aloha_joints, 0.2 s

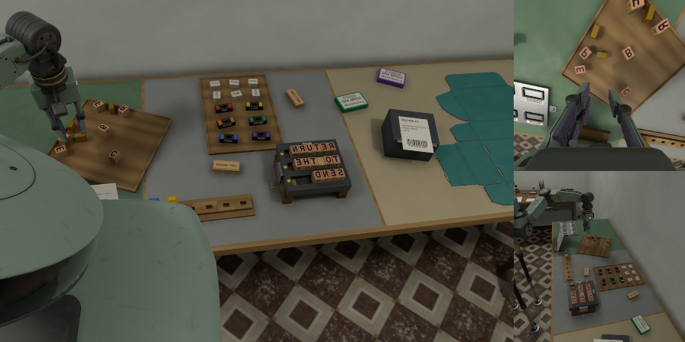R joints -71 106 78 108 -110 -96 -58, 664 105 119, 0 -1 -100, 29 -96 1, 31. Torso joints 608. Base. Camera -33 -188 865, 59 -12 -80, -11 -99 7
[-1.233, 1.851, 1.353, 1.891, -1.914, -1.678, -1.006, 0.26, 0.608, 0.000, 0.000, 0.000]

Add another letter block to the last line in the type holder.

[-1.276, 1.842, 1.402, 1.842, -1.874, -1.653, -1.036, 0.27, 0.607, 0.000, 0.000, 0.000]
